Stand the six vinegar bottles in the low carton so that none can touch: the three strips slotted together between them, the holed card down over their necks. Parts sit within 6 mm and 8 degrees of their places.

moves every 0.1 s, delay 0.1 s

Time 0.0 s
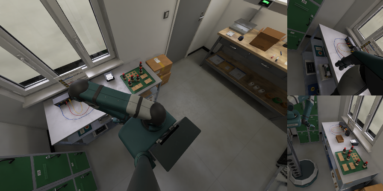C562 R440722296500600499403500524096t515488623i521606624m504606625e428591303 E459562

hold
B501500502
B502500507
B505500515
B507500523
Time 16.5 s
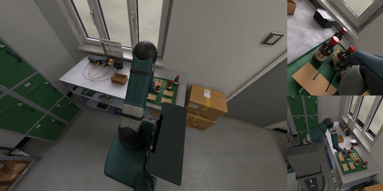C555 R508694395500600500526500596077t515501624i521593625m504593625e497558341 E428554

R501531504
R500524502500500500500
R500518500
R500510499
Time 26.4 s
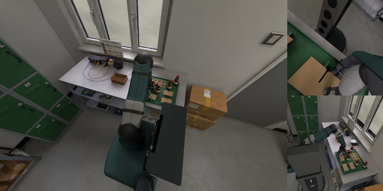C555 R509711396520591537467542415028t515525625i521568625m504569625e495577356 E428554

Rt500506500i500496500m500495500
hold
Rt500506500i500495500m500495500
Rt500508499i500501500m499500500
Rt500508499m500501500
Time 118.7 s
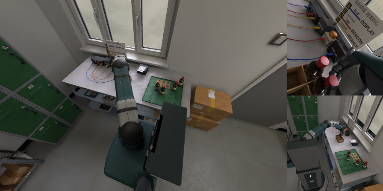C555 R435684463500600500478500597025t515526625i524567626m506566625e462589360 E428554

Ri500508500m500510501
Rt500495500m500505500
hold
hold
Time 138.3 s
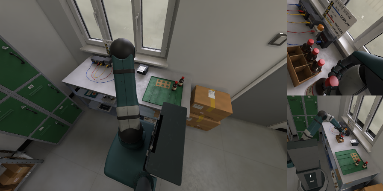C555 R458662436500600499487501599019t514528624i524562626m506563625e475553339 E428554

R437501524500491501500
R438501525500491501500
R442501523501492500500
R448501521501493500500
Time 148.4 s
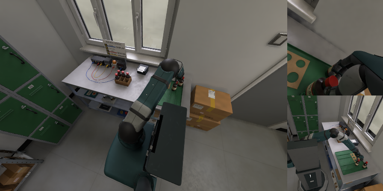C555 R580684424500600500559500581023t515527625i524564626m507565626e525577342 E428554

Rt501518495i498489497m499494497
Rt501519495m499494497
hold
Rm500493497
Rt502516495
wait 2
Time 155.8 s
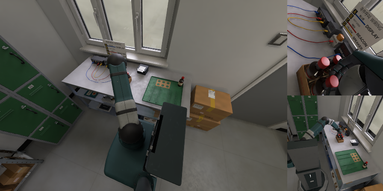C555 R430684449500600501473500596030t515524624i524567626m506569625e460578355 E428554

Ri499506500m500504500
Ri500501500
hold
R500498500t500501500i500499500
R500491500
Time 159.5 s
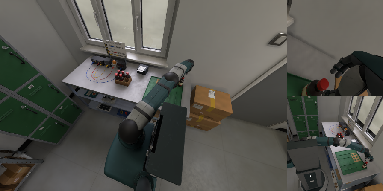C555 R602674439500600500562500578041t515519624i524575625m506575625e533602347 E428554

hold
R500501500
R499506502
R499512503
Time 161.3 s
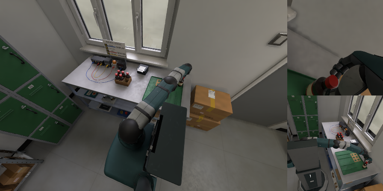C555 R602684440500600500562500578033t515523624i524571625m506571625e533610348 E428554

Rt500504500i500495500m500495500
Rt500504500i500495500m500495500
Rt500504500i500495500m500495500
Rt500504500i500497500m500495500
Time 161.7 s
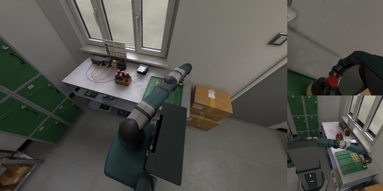C555 R602684440500600500562500578024t515526624i524565626m506565625e533610348 E428554

Rt500508498i499497499m500497499
Rt501517495i499493498m500494497
Rt502524492i498489496m499490495
Rt502522492
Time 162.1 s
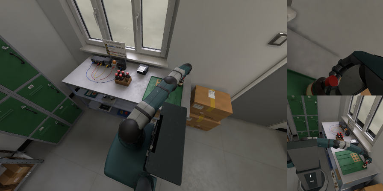C555 R602684440500600500562500578021t515529624i524564626m506564625e533610348 E428554

Rt502523492i498487496m500488495
hold
hold
hold
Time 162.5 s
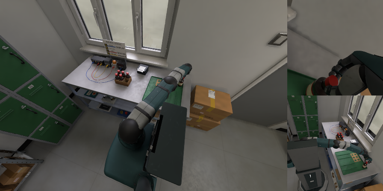C555 R602684440500600500562500578020t515529624i524564625m507564625e533610348 E428554

R499494500
R498485500
R496472500500499500500
R492461500
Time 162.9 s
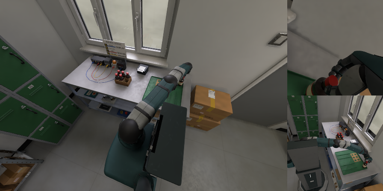C555 R601680440500600500562500578020t515529624i524564625m507564625e533608348 E428554

R479459500500497500500
R461466500500495500500
R447475501500494500500
R438483501500493500500
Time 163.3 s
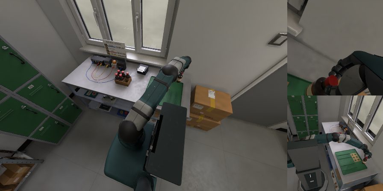C555 R589666441501600500558499582020t515529624i524564625m507564625e528589346 E428554

R435487501499492500500
R434488502499491501500
R434489502499491501500
R434489502499490500500
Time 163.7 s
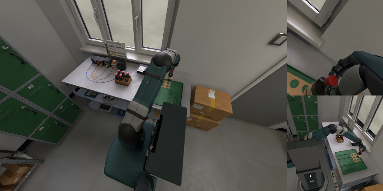C555 R562660441500600500547499588020t515529624i524564625m507564625e516570344 E428554

R433489503500490500500
R432489503500490501500
R432491503499490501500
R433494502499489501500
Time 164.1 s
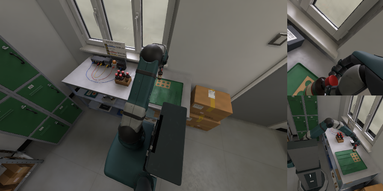C555 R535656441501600501534499594020t515529624i524564625m507564625e504560341 E428554

R432498502500489500500
R431502502500489500500
R432505503500489501500
R432506503499489501500
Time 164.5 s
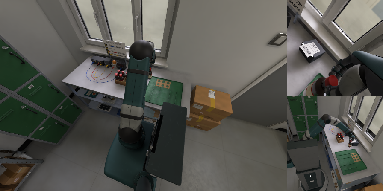C555 R507656442501600500518500598020t515529624i524564625m507564625e493555340 E428554

R432506502500488500500
R431507501500488500500
R431506501500488500500
R432506502500489501500
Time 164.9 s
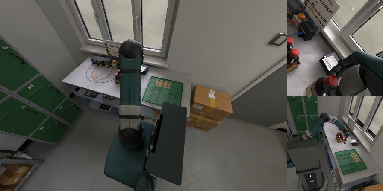C555 R479659442501600500501500600020t515529624i524564625m507564625e483555341 E428554

R435506501500489501500
R441505501500490500500
R452504501500492500500
R465503500500495501500
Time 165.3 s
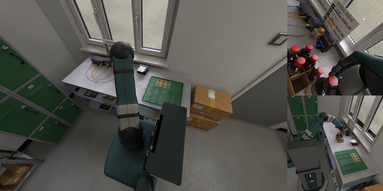C555 R454662443501600500485500599020t515529624i524564625m507564625e473558343 E428554

R478501500500497501500
hold
R497499499
Rt503523492
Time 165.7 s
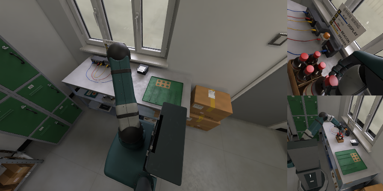C555 R446663443500600500481500598020t515529624i524564625m507564625e469560344 E428554

hold
hold
R500508500
R499516500
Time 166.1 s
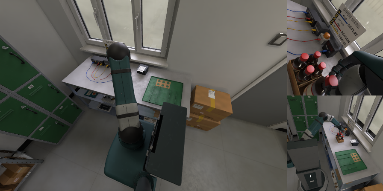C555 R446664443500600500481500598020t516529624i524564625m507564625e469560345 E428554

R497515503
R496508505501499500500
R496503505
R496501505
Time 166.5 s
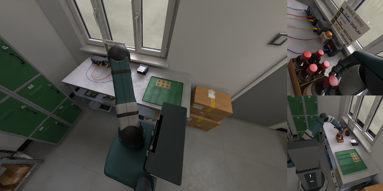C555 R445669444500600500481500598020t516529624i524564625m507564625e468563347 E428554

R498505503
R499509500
R500506500
hold
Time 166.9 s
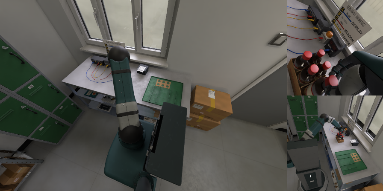C555 R444671445500600500480500598020t516529624i524564625m507564625e467565348 E428554

hold
hold
R500507499
R500515499
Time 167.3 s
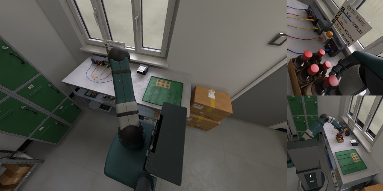C555 R444672446500600501480499598020t516529624i524564625m507564625e467566349 E428554

R500521499
R500520500
R501517499
R501512500
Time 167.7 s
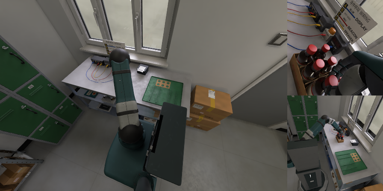C555 R444680445500600500480500598020t516529624i524564625m507564625e467570351 E428554

R500508500
R500506500
R500503499
hold
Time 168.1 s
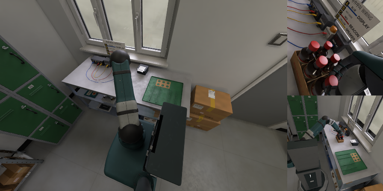C555 R444684445500600500480500598020t516529624i524564625m507564625e466572353 E428554

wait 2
R500500500t501512497i499494498m499494498
Rt500499500i500499500m500499500
Rt500498500i500502500m500502500
Rt500496500i500504500m501504500
Rt500491500i500511500m500511500
Ri500510500m500512500
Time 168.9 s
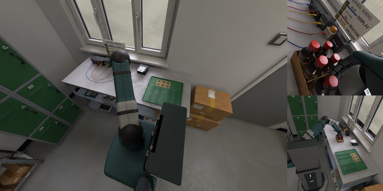C555 R444684445500600500480500598025t516526624i524566626m507566625e466572353 E428554

Rt500495500i500506500m499507500
Rm499501500
hold
R500500500
R500495500
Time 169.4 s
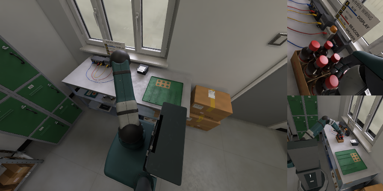C555 R444684445500600500480500598042t516518624i524575626m506575625e466572353 E428554

R500486500
R503477500
R509472500499501500500
R523473500499504500500
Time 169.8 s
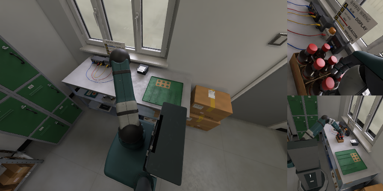C555 R444679445500600501481499598042t516518624i524575626m506575625e467569351 E428554

R543479499500507500500
R558487499500510500500
R565495499500511500500
R567502499500512500500
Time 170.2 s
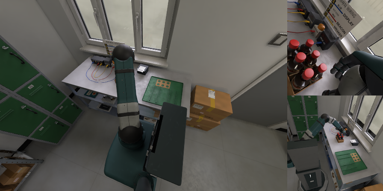C555 R460670445500600500490500600042t516518624i524575626m506575625e474563348 E428554

R569507499500512500500
R570509499500512500500
R569509499500511499500
R569509499500511499500
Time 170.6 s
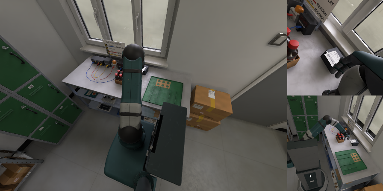C555 R488672445499600500508500600042t516518624i524575626m506575625e485563348 E428554

R569510498500511500500
R569512499500511500500
R568516498500511500500
R565522499500510500500
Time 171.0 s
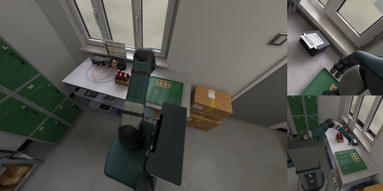C555 R517676445500600500524500597042t516518624i524575626m506575625e497568350 E428554

R561530499500509499500
R555536498500508499500
R547538498501507499500
R537533499501506499500
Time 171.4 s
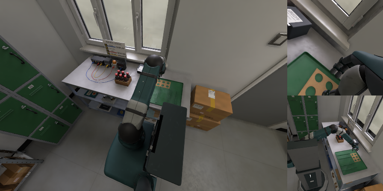C555 R542688444500600499537501593042t516518624i524575626m506575625e509580353 E428554

R527524499
R515514499500502500500
R507505499
hold
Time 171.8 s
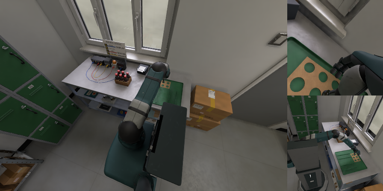C555 R554699444500600499543501590042t516518624i524575626m506575625e516591355 E428554

hold
hold
Rt499499500i499501500
Rt499493501i498509501m499490495
Rt500482501i496520501m499477480
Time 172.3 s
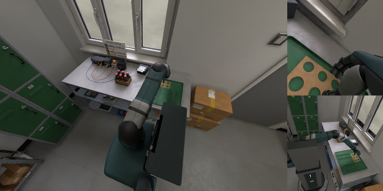C555 R554699444500600500543501590043t515518624i524576626m506575625e516591355 E428554

Rt500476500i495524499m500471461
Rt500477498i494520497m501481457
Ri495511497m501493473
hold
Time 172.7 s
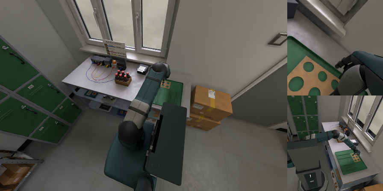C555 R554699444500600500543500590067t515492624i517604625m506544581e516591355 E428554

Rm500500497
Rm500500498
R500501500t500515501i499488502
R500503501t501516501i500488502
R500504501t500513498i500487500
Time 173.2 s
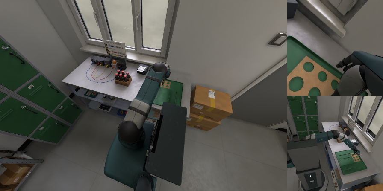C555 R554699444500600500543500590066t515492624i515602625m506544575e516591355 E428554

R499504501t500509492i500489492
R500504500t500511484i500489486
R500504500t501510485i501489484
R500504501t501511490i501490490
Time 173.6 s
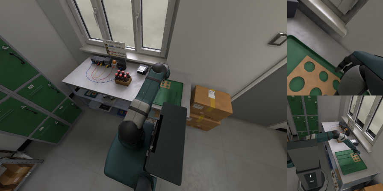C555 R554701444500600499543501590035t516513613i515581615m506544574e516593355 E428554

R500504501t500506497i500498499
R500504501t500503499i501497499m500500499
R500504500t500503500i501495499m501500500
R500504500i500499498m500499500
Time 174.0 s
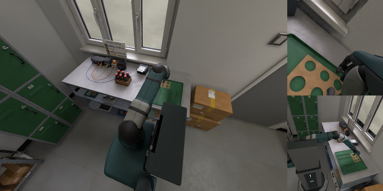C555 R554703445500600500543500590025t516520607i516576609m506544574e516594356 E428554

R500505500i500497499m500500501
R500505501t500502498i500495498m500500499
R500504501t500501499i500498500m500501500
R499503501t500502499i500496499m500500499
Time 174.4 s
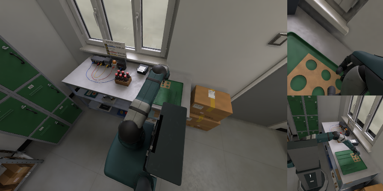C555 R554705445500600500543501590019t516523607i517571607m506543574e516596356 E428554

R499504500t501500501i500501501m500500501
R500504500
R500504500
R500504501
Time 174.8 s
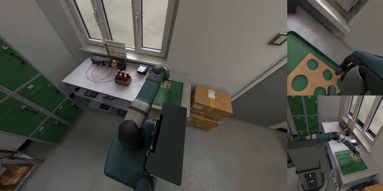C555 R554706445500600500543500590018t517524607i517570607m506544575e516597356 E428554

R500504501
R500504501
R500504501
R500504500
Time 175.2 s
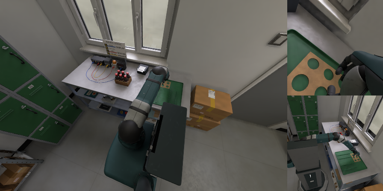C555 R554708446500600500543501590019t517523607i517570608m506544575e516599357 E428554

R500504500
R500504500
R500505500
R500504501
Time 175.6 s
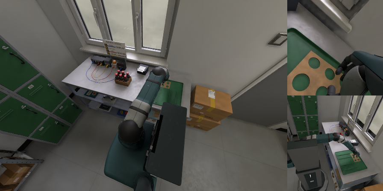C555 R554710446500600500543501590019t517523607i517570608m506544575e516601357 E428554

R500504501
R499504501
R499505501
R500506500
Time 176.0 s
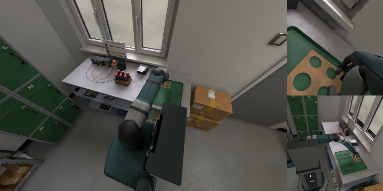C555 R554712446500600500543500590019t517523607i517570608m506544575e517603358 E428554

R500507500
R500507500
R500509500
R500508500
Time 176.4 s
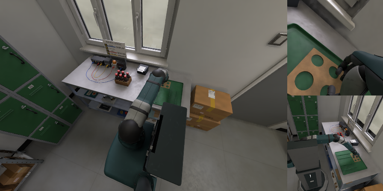C555 R554715446499600500543501590019t517523607i517570608m506544575e517605358 E428554

R500504500
hold
hold
R500500500
R500501500
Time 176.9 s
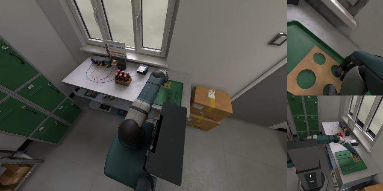C555 R554717446500600500543501590019t517523607i517570608m506544575e517607358 E428554

hold
R500501500
R500501500
R500501500
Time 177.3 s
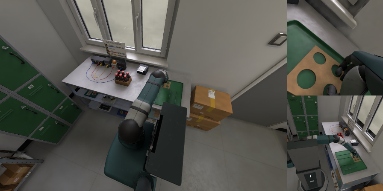C555 R554717446500600500543500590019t517523607i517570608m506544575e517607358 E428554

R500501500
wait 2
Rt500505499i500495500
hold
Rt500504500i500495500
Rt500502500i500495500
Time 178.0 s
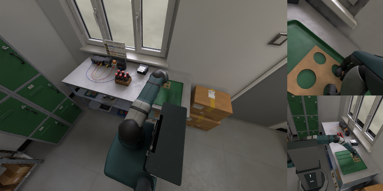C555 R554718447500600500543500590013t517527606i517566607m506544575e517608358 E428554

hold
Rt500502500i500496500
Rt500503500i500496500
Rt500499500i500499500m500500499
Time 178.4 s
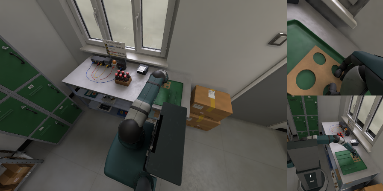C555 R554718447500600500543500590009t517529607i518562608m506544575e517608358 E428554

Rt500501499i500498499m500500498
Rt500502498i500497498m500500497
R500501500t501504499i501496499m500500497
R500502500m500500497
